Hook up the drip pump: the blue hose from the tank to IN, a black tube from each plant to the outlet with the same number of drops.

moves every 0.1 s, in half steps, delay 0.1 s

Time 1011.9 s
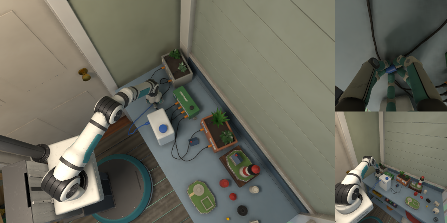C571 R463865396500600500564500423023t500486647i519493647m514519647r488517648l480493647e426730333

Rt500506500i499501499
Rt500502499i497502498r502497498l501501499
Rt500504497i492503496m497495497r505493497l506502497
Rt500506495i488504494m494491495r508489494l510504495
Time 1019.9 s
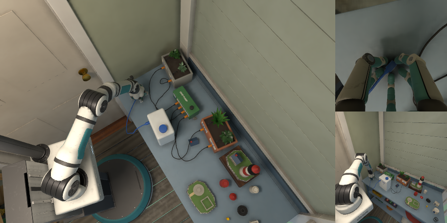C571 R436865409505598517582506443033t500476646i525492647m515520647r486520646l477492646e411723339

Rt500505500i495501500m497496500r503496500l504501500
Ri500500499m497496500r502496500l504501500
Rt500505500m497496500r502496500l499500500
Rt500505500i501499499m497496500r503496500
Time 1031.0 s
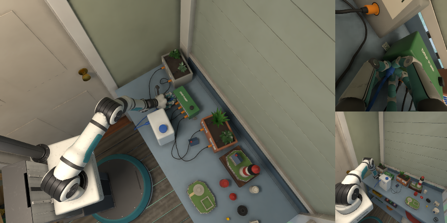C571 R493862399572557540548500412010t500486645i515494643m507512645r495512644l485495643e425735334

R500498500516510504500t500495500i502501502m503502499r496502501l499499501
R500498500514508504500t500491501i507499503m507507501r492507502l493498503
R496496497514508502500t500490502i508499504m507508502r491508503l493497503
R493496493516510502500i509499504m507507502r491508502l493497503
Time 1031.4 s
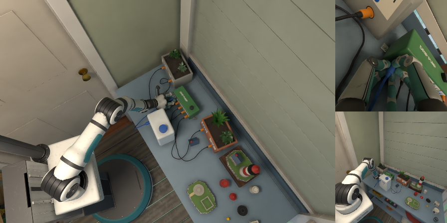C571 R493862399573555541542511410021t500480646i517493644m511515645r490515645l482494645e424736335

R489498490514508504500t500498501i508499504m502503501r496504501l494498502
R489498490510506503500i507499503r500501500l494499502
Rt500501500m499499500r501499500
R497498495i499500499l495500501
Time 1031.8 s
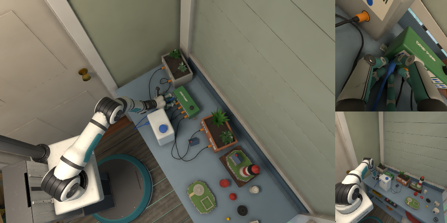C571 R491862398574553542537520409033t500476647i525492648m514520647r485520647l478492647e424735335

Ri497501499r501499500
hold
Rt500502500i496501499m499499500r501499500l499501501
Rt500506499i494502499m497496500r503496500l503502500
Rt500506500i494502499l504502500
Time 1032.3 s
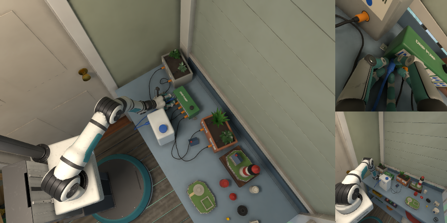C571 R491862398574553541537520409028t500478647i521493647m513518647r487518647l479492647e424735335

Rt500505500i495501500m497496500r503496500l505502500
Rt500505500i495501500m497496500r503496500l505502500
Rt500505500i500499500m497496500r503496500l505502500
Rt500501500i501500500m497496500r503496500l505502500
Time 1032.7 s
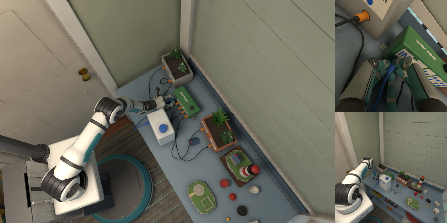C571 R491862398574553541537519409018t500484647i517495647m510514647r490514647l483494647e424735335

Rm497495500r503495500l501500500
Rt500502499i498500499m499499499r501498499l502501499
Rt500513494i484505492m491488491r509488491l515505491
Rt500522486i472509481m484479480r516478480l527509480
Rt500527481i466511474m480472472r521471471l534511471
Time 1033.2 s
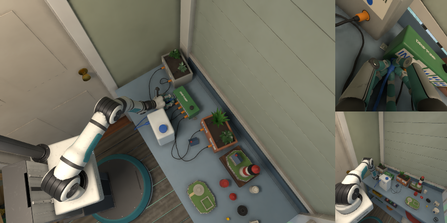C571 R491862398574553541537519409013t500485647i517495646m508511647r491512647l485495647e424735335

Rr520472472l533510472
Rr519472473l532509474
Ri468510474l532509475
Rr518472474
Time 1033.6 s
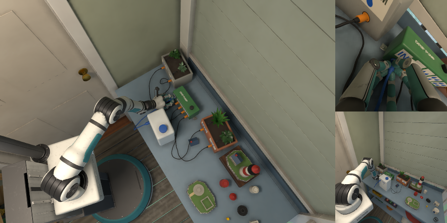C571 R491861398574553542537520409010t500486646i515495646m508510646r493511646l487496645e424735335

hold
R500502498500500500500
R502500498497494493500
R506500499494488489500
R508500501486490488500
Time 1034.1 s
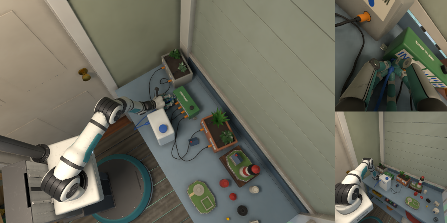C571 R491861398575551543540517410010t500486646i515496646m508510646r493511646l487496645e424736335

R509498505480496487500
R509500507480500487500m480473473r519472473l532510474
R511500508485500490500
R513500508500500500500
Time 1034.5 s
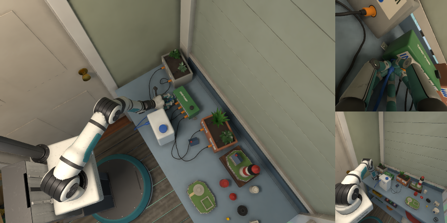C571 R491861398578549538544500410010t500487646i515496645m508510646r493512646l487496645e422738336

R515500506517500511500
R517500507524500514500
R517500507520500513500
R519500509504500503500
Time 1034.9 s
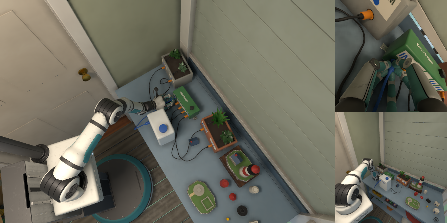C571 R492861398574550545543515411010t500487646i515496645m508510646r493512646l487496645e424737334

R519500511487500492500
R518500513480500487500
R513500508480500487500
R513500508491500495500
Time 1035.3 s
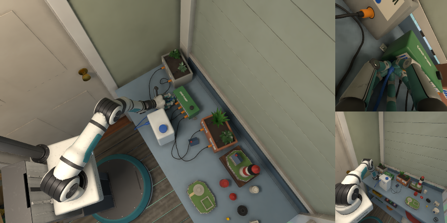C571 R492861398578549539544503410010t500487646i515496645m507510646r493512646l486496645e423738335

R515500506504500503500
R514500504511500508500
R510498503515500508500
R510498503509500505500
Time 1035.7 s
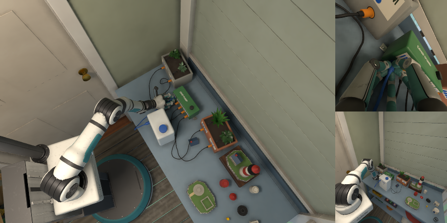C571 R492861398576549542544508410010t500487646i515496645m508510646r493512646l487497645e424738335

R510498503504500503500
hold
hold
R506498503
R500498500
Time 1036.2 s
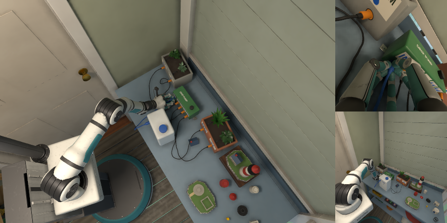C571 R492861398576549542544509411010t500487646i515496645m508510646r493512646l487497645e424738335

R496498497
R495498495
hold
hold
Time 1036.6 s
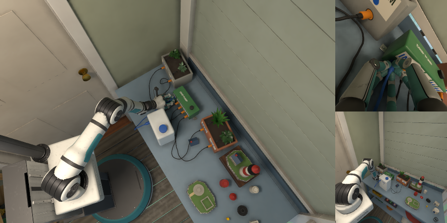C571 R492861398576549543544510411010t500486646i515496645m508510646r493512646l487497645e424738335

R498498498t500523484i471509478m481476476r517474476l530508477
R500498498t500520487i475508482m484479481r515477481l526507482
Rt500513491i482506488m488485487r510484487l518505488
R498496498t500501497i496501496m498498496r501497496l503500496
R493492495t500492500i506498501m505508501r494506501l492497501
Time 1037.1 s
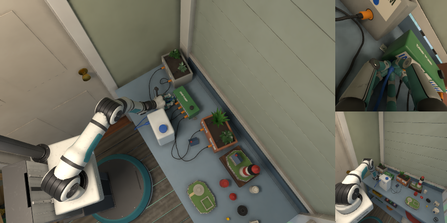C571 R492861398576549543544510411011t500486646i515495645m508510646r493512646l487496646e424738335

R485488492t500497500i502499501m502504501r497502501l497498501
R474480486t500494501i506498503m504507502r495505502l494497502
R468476483
R464470483t500494500i506498500m504505500r496505500l494498500
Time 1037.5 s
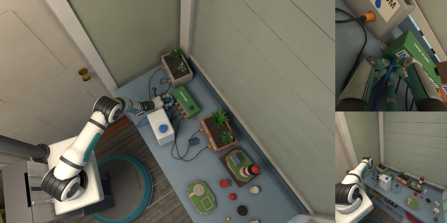C571 R487858396576549543544510411025t500479646i519494647m512517647r488516647l481493647e422732336

R464470483t500495500i505498500m503504500r497504500l495499500
R477478489l496499500
R491492495
R498498498r499501500
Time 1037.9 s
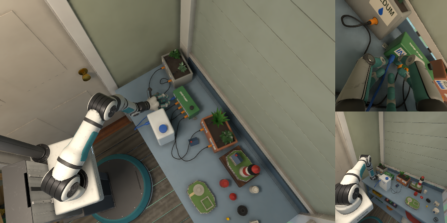C571 R482854394576549543544510411034t500475646i524492647m515520647r485520647l476492646e419727336

hold
R498492498
R498470498
R498444500502500500500
